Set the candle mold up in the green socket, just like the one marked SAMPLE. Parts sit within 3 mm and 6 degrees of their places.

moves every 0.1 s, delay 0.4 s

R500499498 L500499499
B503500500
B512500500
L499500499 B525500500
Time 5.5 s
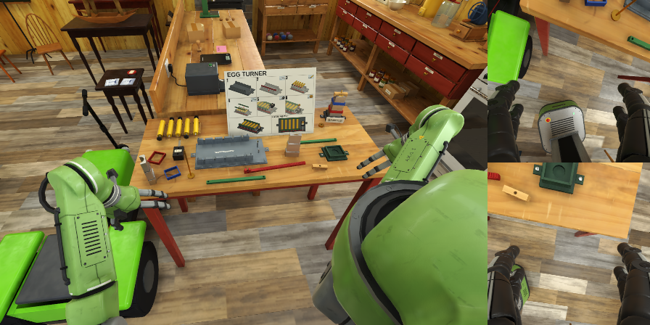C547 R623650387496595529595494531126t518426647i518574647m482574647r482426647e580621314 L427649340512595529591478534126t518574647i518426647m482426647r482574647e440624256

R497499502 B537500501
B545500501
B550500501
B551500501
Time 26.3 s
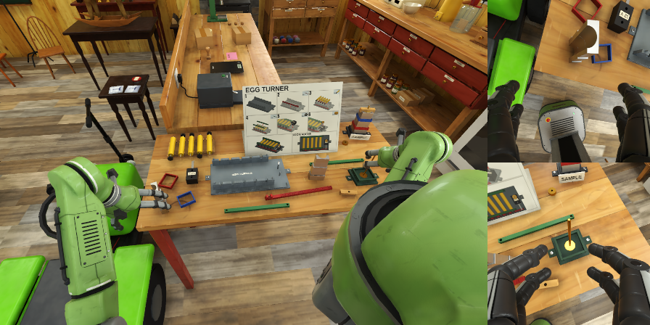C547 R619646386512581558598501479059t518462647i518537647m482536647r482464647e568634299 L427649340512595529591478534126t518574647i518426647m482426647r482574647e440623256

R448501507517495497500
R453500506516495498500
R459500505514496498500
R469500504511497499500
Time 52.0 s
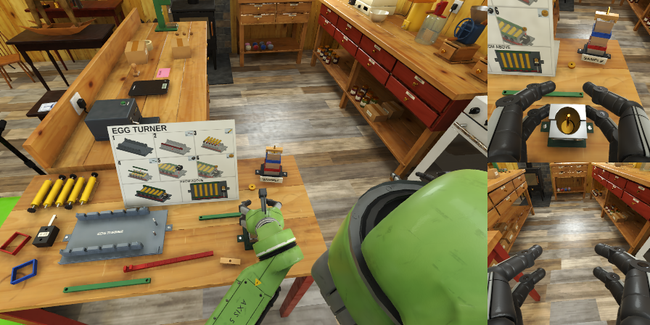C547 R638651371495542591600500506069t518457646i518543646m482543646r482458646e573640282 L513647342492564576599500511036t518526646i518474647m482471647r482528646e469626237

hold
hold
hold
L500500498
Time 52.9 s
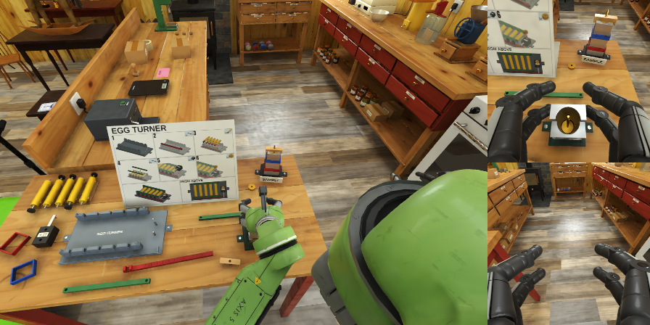C547 R638651371495542591600500506069t518457646i518543646m482543646r482458646e572640282 L512645341491564576599500511036t518526647i518474647m482471647r482528646e469625236

L500504498
L499505498
L499505499
L499504499
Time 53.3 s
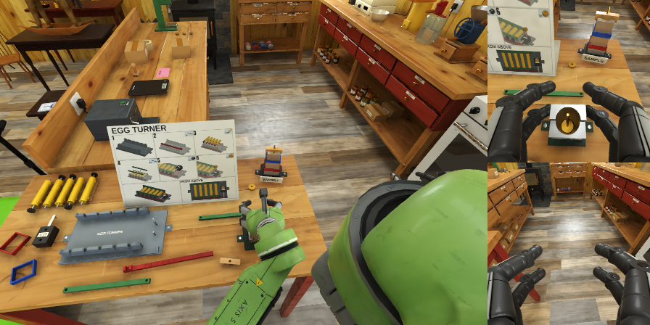C547 R638651371495542591600500506069t518457646i518543646m482543646r482458646e572640282 L512646341491564576599500512036t518526646i518474647m482471647r482528646e470625236

hold
hold
hold
hold
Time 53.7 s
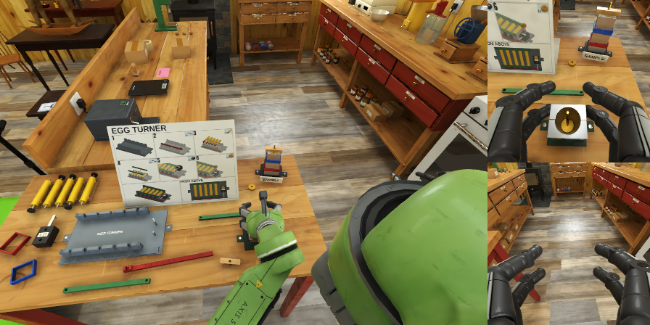C547 R638651371495542591600500506069t518457646i518543646m482543646r482458646e572640282 L513649341491564576599500512036t518526646i518474647m482471647r482528646e469626236

L499501498
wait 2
L499501499
hold
Lt500503500i500496500m500536485r500465486
Lt500509500i500491499m500531487r500471488
Lt500510500i500489500m500528489r500474490
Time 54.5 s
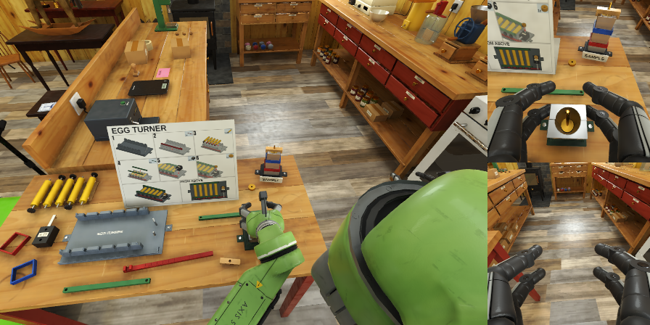C547 R638651371495542591600500506069t518457646i518543646m482543646r482458646e572640282 L513649341491564576599500512036t518526647i518474647m482471647r482528646e469626236

Li500492500m500526489r500475490
Lm500525490r500477491
Lm500523491r500478492
Lt500501500m500522492r500479493
Lm500521493r500481494
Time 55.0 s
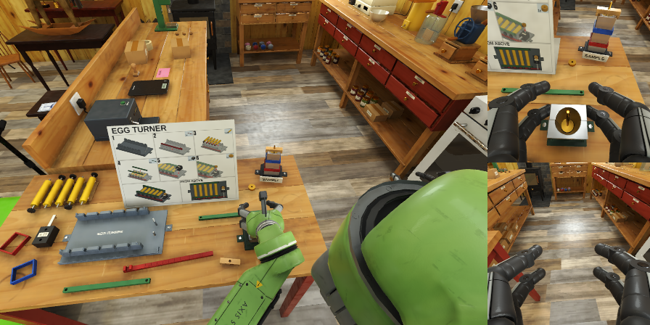C547 R638651371495542591600500506069t518457646i518543646m482543646r482458646e572640282 L512649341491564576599500512054t518535647i518465647m482471646r482529646e469626236

Lm500519494r500482495
Lm500518494r500483495
Lm500517495r500485496
Lm500515495r500486496
Lm500514496r500487497
Lm500513497r500489498
Lm500511497r500490498
Lm500510498r500492499
Lm500509498r500493499
Lm500507499r500494499
Lm500506499r500495500
Lm500505500r500497500
Lm500503500r500498500
Lm500502500r500499500
Lm500501500r500500501
Lm500500501r500501500
Lm500499500r500502500
Lm500498500r500503500
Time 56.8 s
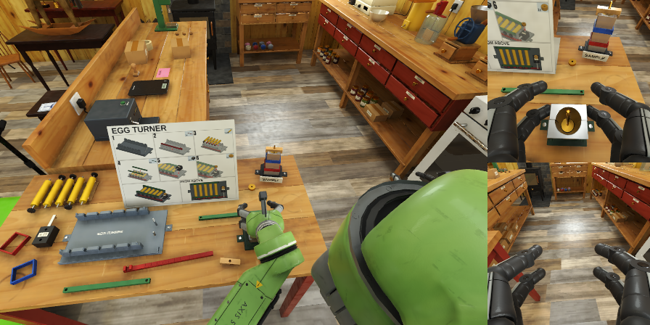C547 R638651371495542591600500506069t518457646i518543646m482543646r482458646e572640282 L512649341491564576599500512058t518537646i518463647m482470646r482531646e469626236

Lm500497500r500504500
Lm500496500r500504500
Lm500496500
hold
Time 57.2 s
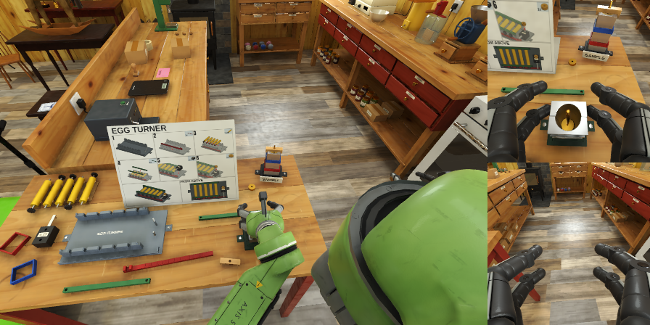C547 R638651371495542591600500506069t518457646i518543646m482543646r482458646e572640282 L512649341491564576599500512058t518537646i518463647m482468646r482532646e469626236

hold
L499499500
hold
hold
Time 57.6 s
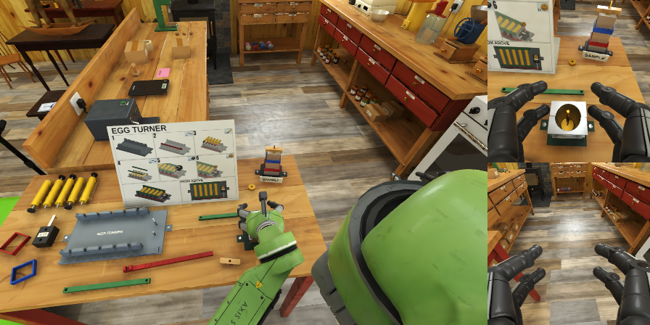C547 R638651371495542591600500506069t518457646i518543646m482543646r482458646e572640282 L512649341491564576599500512058t518537646i518463647m482464646r482536646e469626236

hold
L500491496t500503500i500497500m500496500r500503500
L501482495m500497500
L505469501500498500500t500508500i500492500m500492500r500508500
L505463509500495500500t500509500i500491500m500491500r500510500
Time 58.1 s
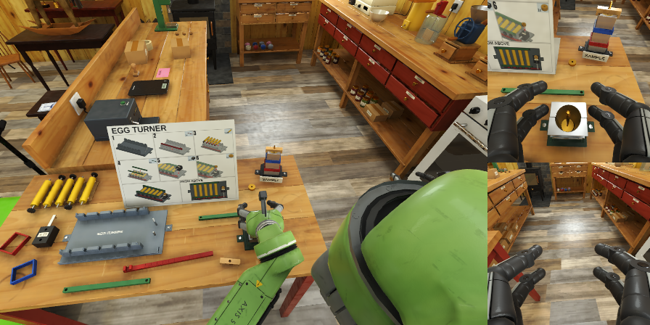C547 R638651371495542591600500506069t518457646i518543646m482543646r482458646e572640282 L512649341491564576599500512058t518537646i518463647m482464646r482537646e469626236

L490468513500491500500r500508500
L470482512500488500500
L453495505500488500500
L444505498500490500500
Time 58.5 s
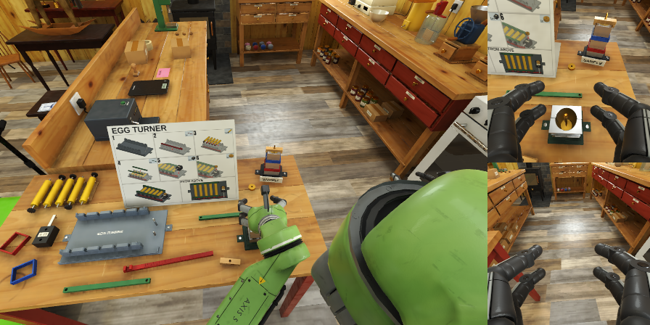C547 R638651371495542591600500506069t518457646i518543646m482543646r482458646e573640282 L514640341489564576599500514069t518543647i518458647m482458646r482542646e471624237

L441509494500491500500
L442509494500491500500
L443509495500490501500
L443510495500490501500
